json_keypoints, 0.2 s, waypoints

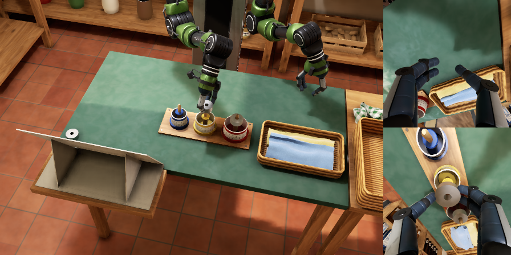R 538 68 141, 0 0 -100, -97 26 0, 39, tips 0 -28 145, 12 28 147, -12 27 146. L 347 440 127, 0 0 -100, 50 86 0, 31, tips 0 25 145, 12 -23 146, -12 -23 147. Base. Camera 1524 223 1187, -63 -13 -76, -22 97 1
{"right": {"points": [538.5, 67.9, 260.6, 566.7, 60.2, 140.6, 510.0, 75.5, 140.6], "thumb": [0.0, -28.4, 145.1], "index": [11.5, 27.6, 146.6], "middle": [-11.5, 27.2, 146.4]}, "left": {"points": [347.0, 440.2, 246.8, 360.1, 462.2, 126.8, 334.5, 418.4, 126.7], "thumb": [0.0, 24.5, 145.3], "index": [11.5, -23.2, 146.5], "middle": [-11.5, -23.2, 146.5]}, "base": [0.0, 0.0, 0.000]}

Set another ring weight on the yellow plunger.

{"right": {"points": [538.2, 66.6, 261.0, 559.3, 60.8, 140.9, 516.8, 72.3, 141.0], "thumb": [0.0, -12.5, 140.5], "index": [11.5, 14.0, 142.8], "middle": [-11.5, 13.5, 142.6]}, "left": {"points": [346.9, 440.1, 246.8, 360.0, 462.3, 126.9, 334.4, 418.3, 126.7], "thumb": [0.0, 24.6, 145.3], "index": [11.5, -23.6, 146.8], "middle": [-11.5, -23.5, 146.4]}, "base": [0.0, -0.1, 0.000]}
